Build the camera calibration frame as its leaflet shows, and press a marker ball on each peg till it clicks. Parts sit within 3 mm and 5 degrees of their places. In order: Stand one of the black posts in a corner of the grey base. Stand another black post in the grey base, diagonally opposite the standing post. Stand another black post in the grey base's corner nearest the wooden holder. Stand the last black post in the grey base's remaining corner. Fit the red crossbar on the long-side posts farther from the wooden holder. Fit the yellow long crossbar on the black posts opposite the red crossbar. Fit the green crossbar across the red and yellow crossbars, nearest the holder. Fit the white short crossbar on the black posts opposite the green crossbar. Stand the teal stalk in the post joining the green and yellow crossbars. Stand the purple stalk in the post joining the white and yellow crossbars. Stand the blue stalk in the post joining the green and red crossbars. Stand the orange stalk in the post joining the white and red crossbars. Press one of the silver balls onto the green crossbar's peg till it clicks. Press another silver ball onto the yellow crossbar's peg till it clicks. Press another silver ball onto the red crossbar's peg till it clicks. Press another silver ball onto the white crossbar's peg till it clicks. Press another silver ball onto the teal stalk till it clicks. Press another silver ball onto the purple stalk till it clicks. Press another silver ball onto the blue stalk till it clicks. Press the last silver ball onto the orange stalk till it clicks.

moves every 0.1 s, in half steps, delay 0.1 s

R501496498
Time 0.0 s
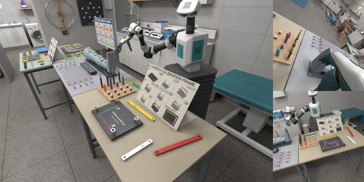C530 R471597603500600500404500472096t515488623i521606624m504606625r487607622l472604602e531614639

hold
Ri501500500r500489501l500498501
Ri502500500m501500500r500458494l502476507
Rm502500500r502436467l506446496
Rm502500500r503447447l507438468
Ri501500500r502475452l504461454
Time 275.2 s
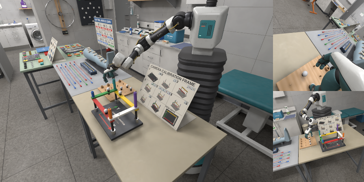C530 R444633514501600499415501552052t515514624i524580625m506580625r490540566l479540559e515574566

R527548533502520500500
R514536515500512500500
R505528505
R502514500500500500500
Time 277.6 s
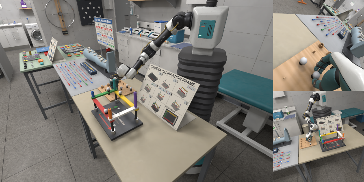C530 R450654521500600500424500565019t515529624i524564625m506562625r490540566l479540559e526588561

Rt501515495i499493498m500493497r500500497
Rt501515496i499492498m499491497r500500497l501501498
Rt501516495m499491496l501501498
R500490500t501512497i499494499m500493498r500500497l501501498
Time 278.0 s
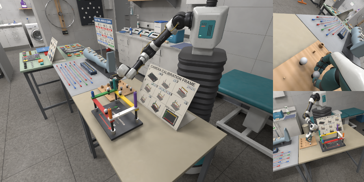C530 R450654521500600500424500565016t515532623i524563625m506562625r490540562l479540556e526588561

R500480500t500509498i499496499m500495498r500501497l500500498
R500466498t500507499i499497499m500497499l500500498
R498452492t500505499i499498499r500501497l500500498
R494436483t500505499m500498499r500501498l500501498
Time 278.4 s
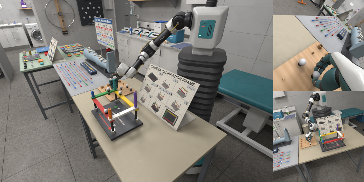C530 R449651521500600500424500565016t515531624i524563625m506562625r490541559l479541553e524587563

R489418472t500504499i500499500r500501499l500501499
R483404465t500503499r500501501l500500501
R480396460r500500502
R477394458t500502499m500498499r500500502l501499502
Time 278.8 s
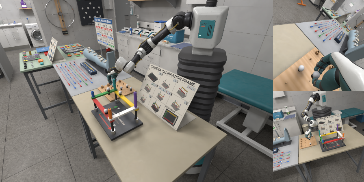C530 R447637517500600500424500565018t515530624i524563625m506562625r490542557l478541552e518580563

R480394460r500499502l501499502
R480396462r500499502
R483402463m500499500l500500502
R484416469r500500501l500500501
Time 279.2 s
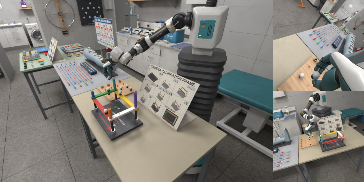C530 R443617509500600500424500565018t515530624i524563625m506562625r490541560l479540554e511574558

R490434476t499502500r500500501
R494456483i500500499
R498478492500498502500l500500501
hold
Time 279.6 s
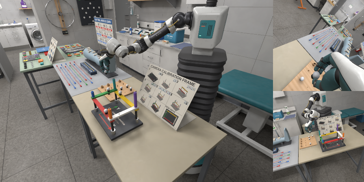C530 R440603504500600500424500565018t514529624i524563625m506562625r490541561l479540555e509573550

Rt500503499
hold
B500500501
B500500508
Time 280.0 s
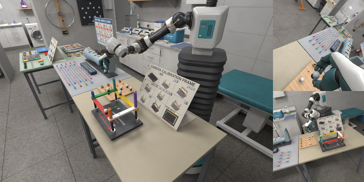C530 R439603504500600500423500564018t514530624i524564625m506562625r490541562l478540556e509573550

B500500520
B500500535
B500500549
B500499560
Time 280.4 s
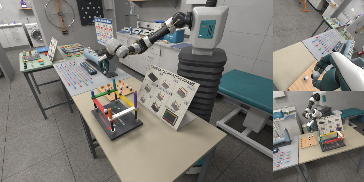C530 R441603494500600500420500560018t514530624i524564625m506562625r490541562l478540556e507573544

B499499567
B499500573
B500500574
Rt501502500m500498499r500500501 B500499574
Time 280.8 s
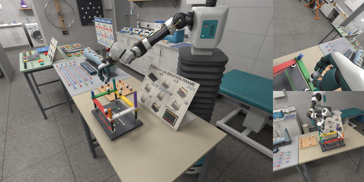C530 R448603460500600500410500543018t514530624i524564625m506562625r490541562l478540556e504573522

B500499568
B500500561
B500500549
B500500536
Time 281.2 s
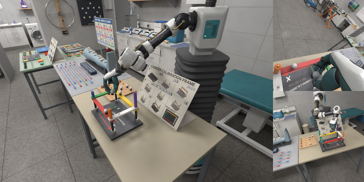C530 R464603427500600500403500524018t515530624i524564625m506562625r490541562l478540556e506573499

B500500521
hold
hold
hold
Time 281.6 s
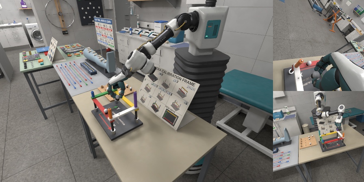C530 R471603416499600500401499517018t515530624i524564625m506562625r490541562l478540556e508574491

hold
hold
R503508489
R503522479
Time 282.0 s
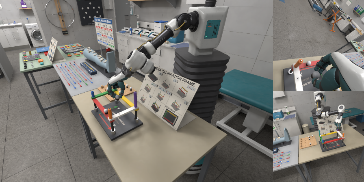C530 R471603416500600500401500517018t515530624i524564625m506562625r490541562l478540556e507573491

R503536470
R503542468
R505542478
R504536491t499502499
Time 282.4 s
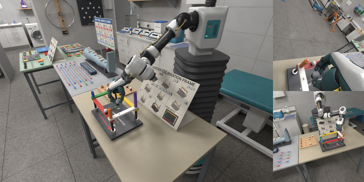C530 R471609411500600500401500517018t515530624i524564625m506562625r490541562l478540556e515580484

R502528501
R501522504
R503512503
hold
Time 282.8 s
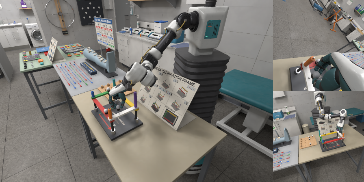C530 R471616410500600500401500517018t514529624i524564625m506562625r490541562l478540556e518583483

hold
hold
Rt500504499i500499500
R502500501t500506499i500498500m500497499r500500498l501500499
R502504501t500507499i500497500r500500497l501500498
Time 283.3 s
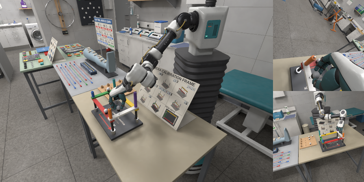C530 R471617410500600500401500517018t514530624i524563625m506562625r490541562l478540556e519583483

R502508501t500508498i499496499m500496498
R502508500t500509498m500495498r500500497l500500498
R502508500i499496499l500500498
R502506501t501509498i499496499m500494498r500501497l500501498
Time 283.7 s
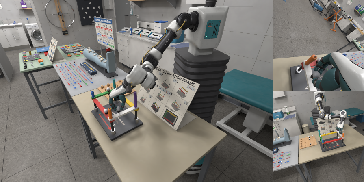C530 R471619410500600500401500517017t514531624i524563625m506562625r490541560l479540554e519584483

R502508501t501510497i499495499l500501498
R502508501
R502508501r499501499l500501499
R502506501l500501499
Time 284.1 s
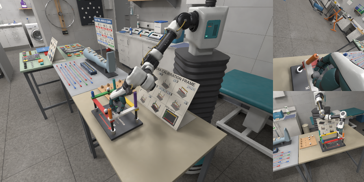C530 R471621410500600500401500517016t514531624i523563625m506561625r490542557l478541552e520585483

Rt501511497r499501499
hold
Ri499494498
Rm500494497
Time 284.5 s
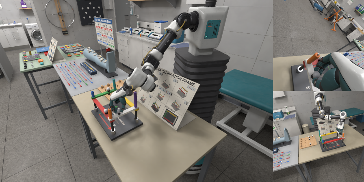C530 R471622410500600500401500517016t514531624i523563625m506561625r490543556l478542551e520585483

Rt501512497
R500498502t502519494i499491497m500490496
Rt503528489i498487495m499487494
R502502501t503529488i498486495m499486494
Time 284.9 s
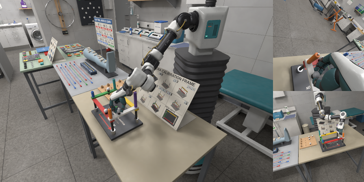C530 R471622410500600500401500517016t514531624i523562625m506561625r490543556l478542551e520585483

R502504501t503529488i498486495
R502506501m500486493
R502508501
R502512501
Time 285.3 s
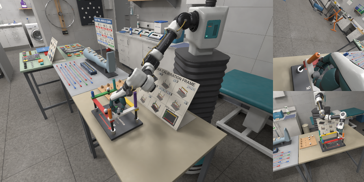C530 R471622410499600500401499517014t514532624i524562625m506561625r490543556l478542551e521585483

R502514501
R502518501
R502520501
hold
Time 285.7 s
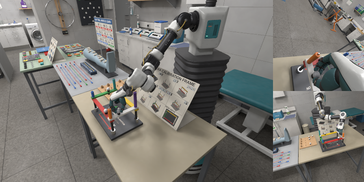C530 R471623410499600499401499517014t514532624i524561625m507561624r490543556l478542551e521585483

R502520501
hold
Rt504529488
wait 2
R504516501t502516495i499493498m499493497
R504510501t499500500i500499500m500499500
R504506501t500498500i500502500m500502500
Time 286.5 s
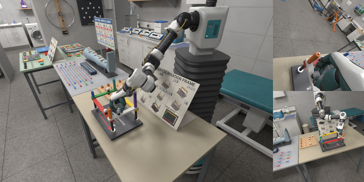C530 R471623410499600499401499517015t514531624i524561624m507560624r490543556l478542551e521585483

R504500501t500496500i500504500m501504500
R504494501t501491499i500512500m500512500r500499502l500499501
R504486501t501482500i500517501m500518501r501497503l501498505
R505480503t501486500r500498506l500499503
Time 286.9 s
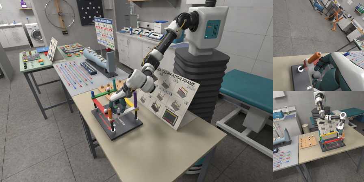C530 R471624410500600500401500517024t514527624i524566625m507565624r490542556l478542551e521585483

R503472503t501492501m500508501r500499504l501498506
R502460501
R502448500t500501500r500500502
R502436500t500501500r500500502l500500502
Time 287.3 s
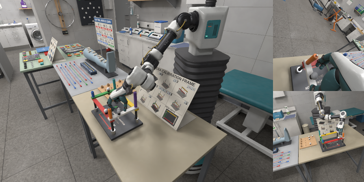C530 R471619410499600500401499517052t515513624i524580626m507580625r490540562l478539557e519584483

R500428502r500500502
R502432501r500500502
R502442501r500500502
R502466501r500500502
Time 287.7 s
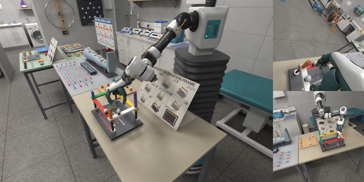C530 R471607410499600500401499517051t515514624i524580626m507580625r490540564l478539559e516580482

Ri499500500
R502496501
hold
hold
B497499496
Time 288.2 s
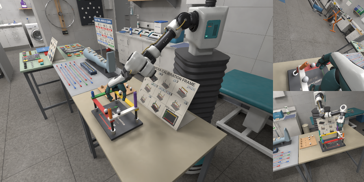C530 R471603410500600500401500517051t515514624i523580626m507580625r490540566l478539559e515578482

B490495484
B480491467
B470487452
B465485444
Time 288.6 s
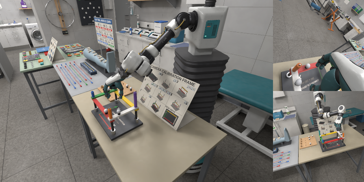C530 R464603420499600501402499522051t515514624i523580626m507580625r490540566l478539559e511578491

B463484442
B466485447
B473488457
B483493472
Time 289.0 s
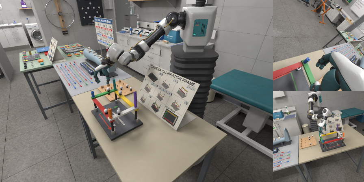C530 R441603464500600500407500537051t515514624i523580626m507580625r490540566l478539559e500578524

B493496487
B497494490
B495488480
B490480467
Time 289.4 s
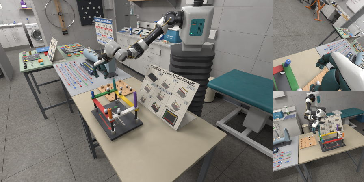C530 R437603477499600500410499543051t515514624i523580626m507580625r490540566l478539559e498579534

B486473457
B483470451
B483470450
B484472453
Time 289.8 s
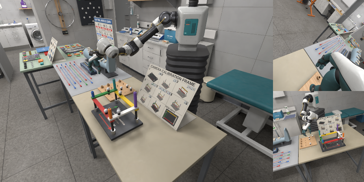C530 R420603506500600500415500553051t515514624i523580626m507580625r490540566l478539559e488578556

R512492489500500500500 B487476459
B490482469
B494489482
hold
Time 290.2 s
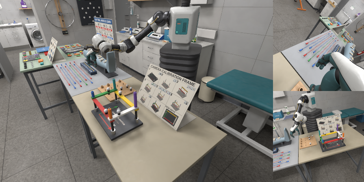C530 R408603537500600500422500563051t515514624i523580626m507580625r490540566l478539559e482578577

hold
hold
hold
hold
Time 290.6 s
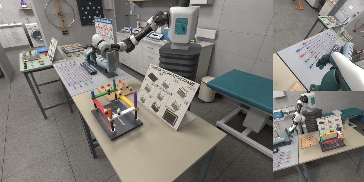C530 R408603539500600500423500564051t515514624i523580626m507580625r490540566l478539559e481578579

hold
hold
hold
hold
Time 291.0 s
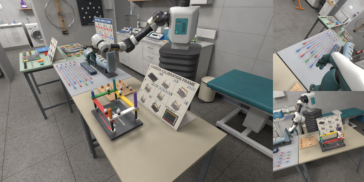C530 R407603539500600500423500564051t515514624i523580626m507580625r490540566l478539559e481578579

R518506498500494500500
R533518494500488500500
R553532491500480500500
R569540489500474500500
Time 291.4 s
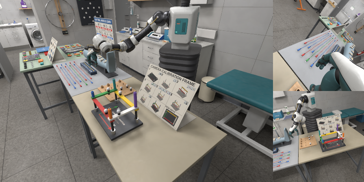C530 R410605539500600500421500561051t515514624i523580626m507580625r490540566l478539559e482579582

R581548486500468500500
R589552484500464500500
R592556481500464498500
R592558481500464498500
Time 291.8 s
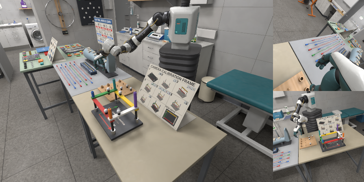C530 R424614536499600500410499544051t515514624i523580626m507580625r490540566l478539559e488583594

R592558481500464498500
R591558484500464500500
R591558484500464500500
R590560482500464500500
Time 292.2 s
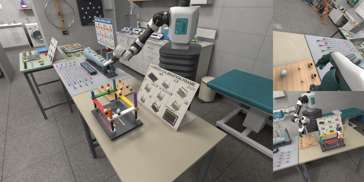C530 R442626533500600500402500521051t515514624i523580626m507580625r490540566l478539559e500592601

R584556483498466500500
R574552484498470500500
R553546489500478500500
R533540492500484498500
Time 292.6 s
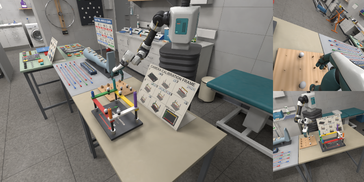C530 R458637530499600500400499498051t515514624i523580626m507580625r490540566l478539559e518601603

R514532497
R504526499
R501514498
hold
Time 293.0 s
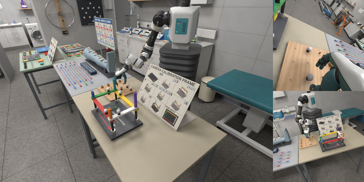C530 R462644529500600500400500491051t515514624i523580626m507580625r490540566l478539559e524603604

hold
hold
R500512500t500506500i500494500m499494500
R498526500t500512500i500488500m499488500
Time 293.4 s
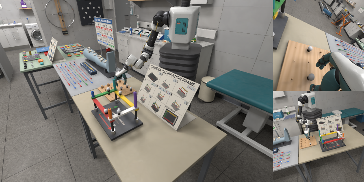C530 R462645529500600500400500491051t515514624i523580626m507580625r490540566l478539559e525604603

R500536500t500512500i500488500m500488500
R500532498t500511500i500487500m500488500
R501524498t500509500i500494500m500495500
R501514498t500503500i500495500m500495500
